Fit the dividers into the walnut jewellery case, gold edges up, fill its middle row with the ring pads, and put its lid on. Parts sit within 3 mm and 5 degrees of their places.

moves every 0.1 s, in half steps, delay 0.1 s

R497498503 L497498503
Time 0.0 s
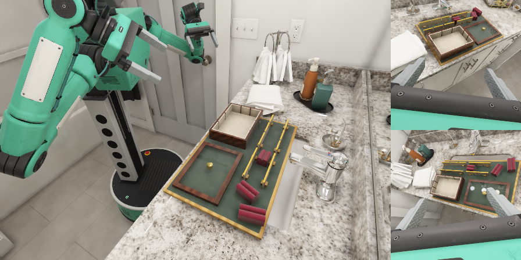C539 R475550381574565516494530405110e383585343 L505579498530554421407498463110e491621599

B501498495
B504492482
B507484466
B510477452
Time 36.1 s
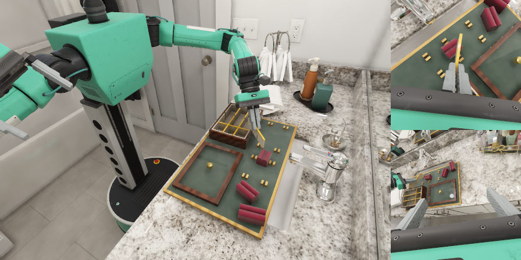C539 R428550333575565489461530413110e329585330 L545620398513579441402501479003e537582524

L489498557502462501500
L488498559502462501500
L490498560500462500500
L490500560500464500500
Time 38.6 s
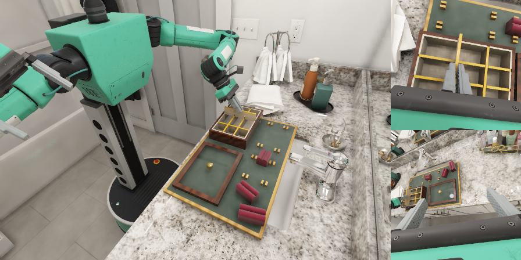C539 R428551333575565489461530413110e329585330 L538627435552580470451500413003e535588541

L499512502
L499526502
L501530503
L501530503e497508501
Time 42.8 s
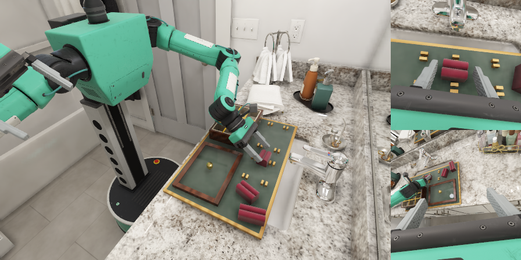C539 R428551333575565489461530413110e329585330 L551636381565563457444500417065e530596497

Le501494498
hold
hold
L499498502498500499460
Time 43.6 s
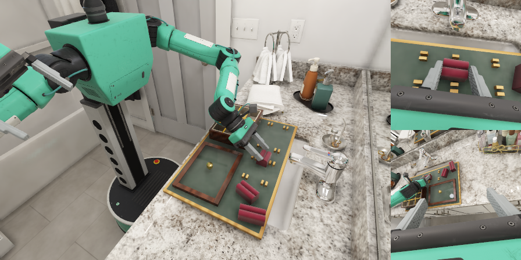C539 R428551333575565489461530413110e329585330 L551636381565563457444500417048e530595497

L499472502499500502490
L498446504
L490424515500498500500
L478420529
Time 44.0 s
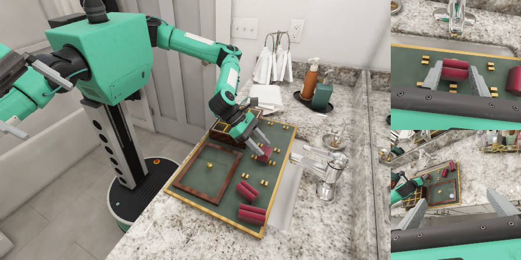C539 R428551333575565489461530413110e329585330 L550628382564563457445499417048e531592497

L460440552500498500500e515472528
L445472573500496500500
L440492582500494500500
L437500584500494500500
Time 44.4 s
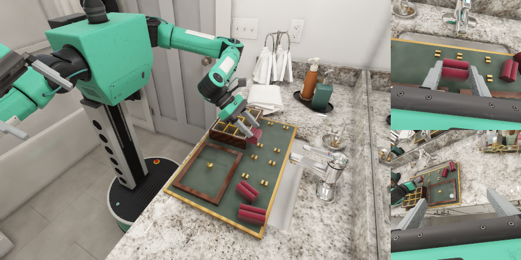C539 R428550333575565489461530413110e329585330 L541618394566563458446499416048e534587504

L437502584500494500500
L439504581502494501500e502508535
L452516563e501506525
L468524540500498500500e500502513
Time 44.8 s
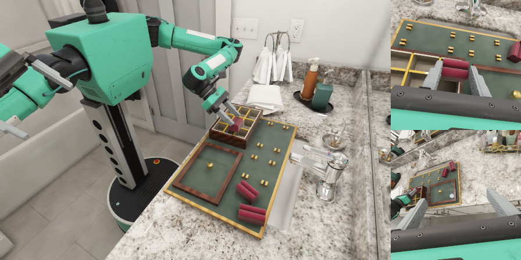C539 R428550333575565489461530413110e329585330 L526619412567563461450500414048e535590515

L485518521500498500500e502496505
Le501494498
hold
hold
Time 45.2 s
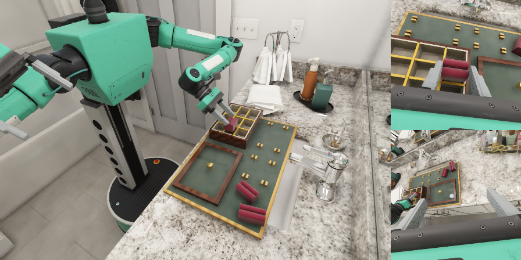C539 R428551333575565489461530413110e329585330 L525622415567563461450500413048e535589516

L499506502
L499512502499502497500
L499518502
L499522502
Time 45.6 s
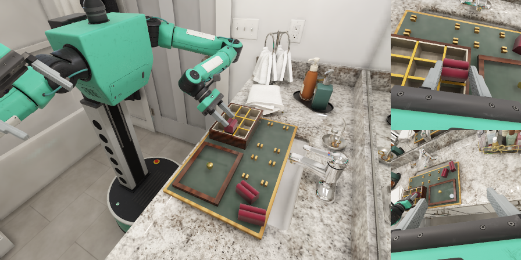C539 R428551333575565489461530413110e329585330 L525624414568562461450500414048e535591516

L499526502
L499526502
L498520504
L498514504
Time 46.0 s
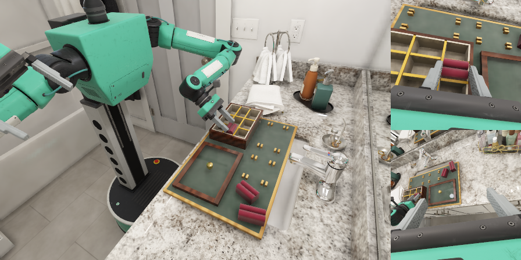C539 R428551333575565489461530413110e329585330 L525630414568562461450500413048e534593516

hold
hold
hold
L501498503500500500512
hold
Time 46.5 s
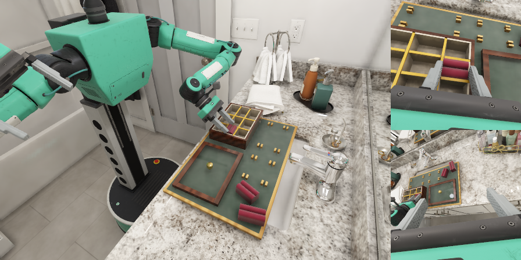C539 R428551333575565489461530413110e329585330 L525631414568562461450500414048e534594516

hold
hold
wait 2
L500472491500504500527
L501448476500512500500
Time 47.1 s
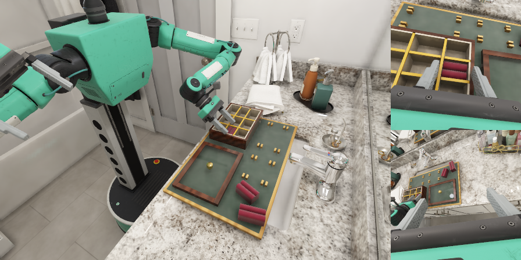C539 R428551333575565489461530413110e329585330 L525631414568562461450500414060e534594517

L503452450498524499500
L504474430498532499500e506470483
L506488422500534500500
L506494422500536500500
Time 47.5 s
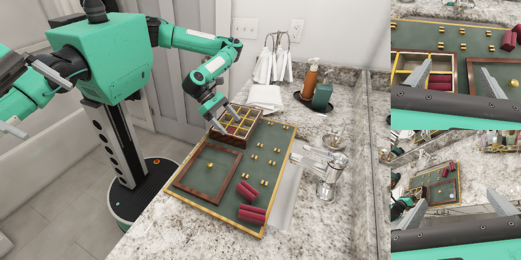C539 R428550333575565489461530413110e329585330 L526623404561562450436500423087e536588513

L505496420497538501500
L504498421497538501500
L503498423500538500500e499482470
L504498421500538500500e499474466
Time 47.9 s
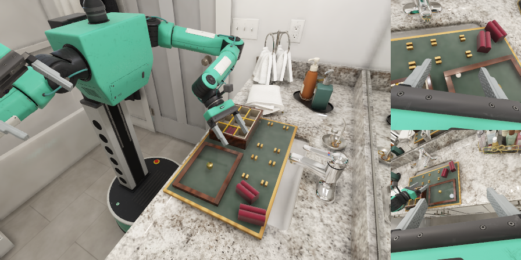C539 R428551333575565489461530413110e329585330 L527622384543562434416500446087e535584506

L504498421498538499500
L503498423497538501500
L502498425499538502500
L503498428500536500500
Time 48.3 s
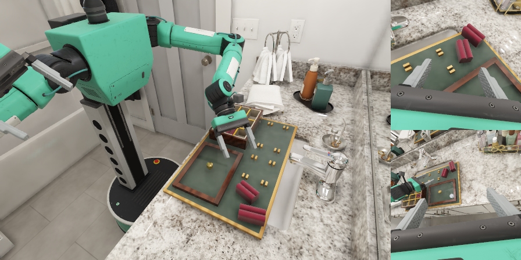C539 R428551333575565489461530413110e329585330 L528622368525562425405500469087e535580500

L503498428498536499500e484464438
L502498425498538499500e477476430
L505494424500538500500e468506423
L504494426500536500500
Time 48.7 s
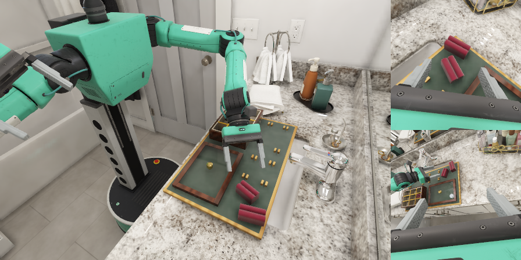C539 R428550333575565489461530413110e329585330 L529622351503562421400501496087e531574487

L503498428498536499500
L501502431497536501500
L500514448497528501500
L497524467498520499500
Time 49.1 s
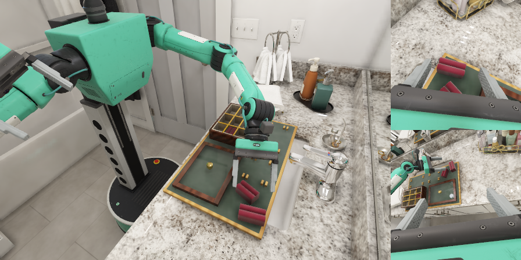C539 R428551333575565489461530413110e329585330 L530622334482562423403500523087e520583468

L497518487
L497504501
hold
hold
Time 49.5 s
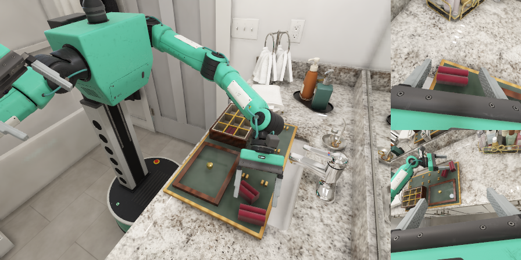C539 R428551333575565489461530413110e329585330 L530626329475561425405500532087e512585459

L499516502
L499536502
L499540502
L500532504
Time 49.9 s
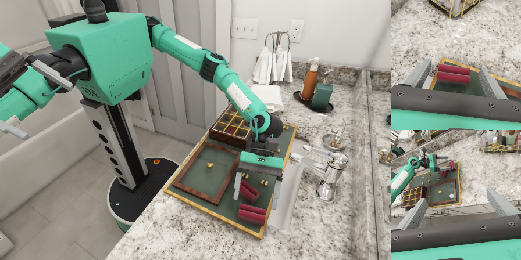C539 R428551333575565489461530413110e329585330 L530630329475561425405500531087e510587458

L498522504
L497514505
hold
hold
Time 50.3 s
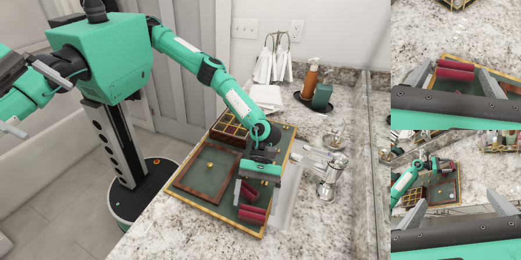C539 R428551333575565489461530413110e329585330 L530636329475561425405500531087e508590456

L498498504
hold
hold
hold
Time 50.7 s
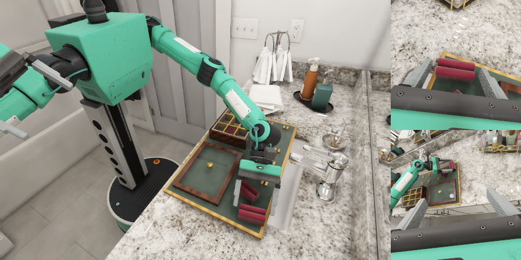C539 R428551333575565489461530413110e329585330 L530636329476561425405500531087e508590456

hold
L497496505
L497494505
L499496506
L499496506
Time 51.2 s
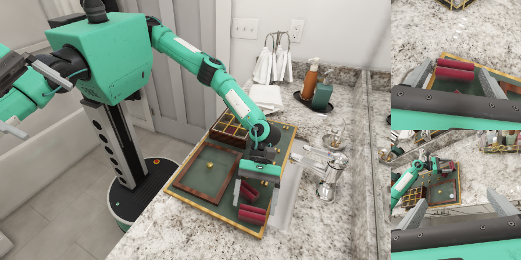C539 R428551333575565489461530413110e329585330 L530636329476561425405500531087e508590456

hold
hold
L498496504498500499460
L498496504498500499460
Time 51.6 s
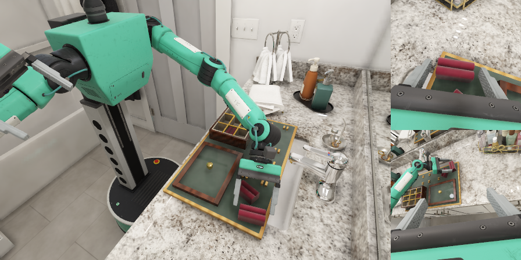C539 R428551333575565489461530413110e329585330 L530636329476561425405501531085e508590457

L498498504500500500460
L498498504500500500490
L495482504500500500490
L497456505500500500490
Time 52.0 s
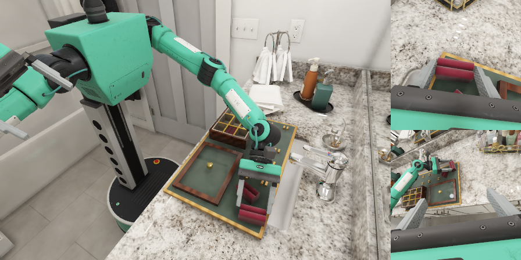C539 R428551333575565489461530413110e329585330 L530636329476561425405501531070e508590457

L500430513500496500500
L502416532500490500500
L506426559500482500500
L508460585500474500500
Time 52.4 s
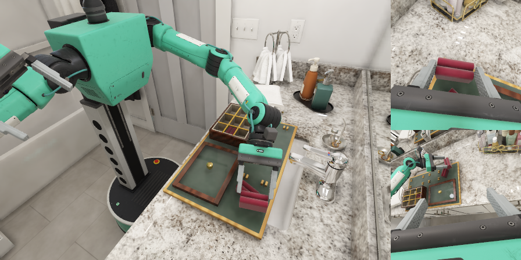C539 R428551333575565489461530413110e329585330 L531620335482562423403501524070e521581469

L509484601500468500500
L508496607500466500500
L508500612499464502500
L506502611501464503500
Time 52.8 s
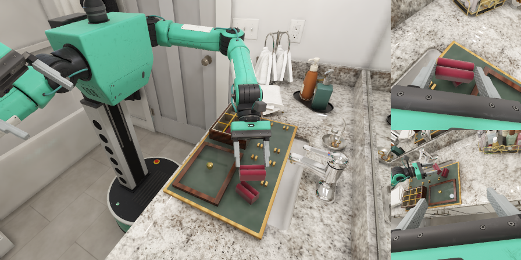C539 R428550333575565489461530413110e329585330 L533618355500561421400501502070e532571488

L506502611502464501500
L511500611500462500500
L512498609500462500500
L513498607500462500500
